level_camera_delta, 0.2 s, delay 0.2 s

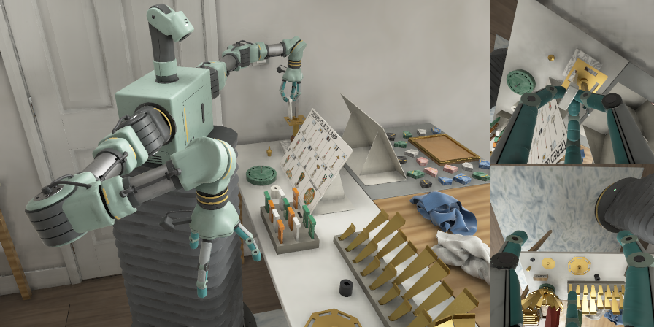R -72 596 660, 0 100 0, 30 0 95, 142, tips 0 -82 147, 71 41 147, -71 41 147. L 194 696 1858, -7 100 -2, 32 4 94, 10, tips 0 11 144, 17 -10 147, -8 -1 143. Base. Camera 969, -1 49 87, 100 3 0

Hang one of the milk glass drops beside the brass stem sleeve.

R500500500 L501504498499506507490t500494497i485512491m508498497 B500500500
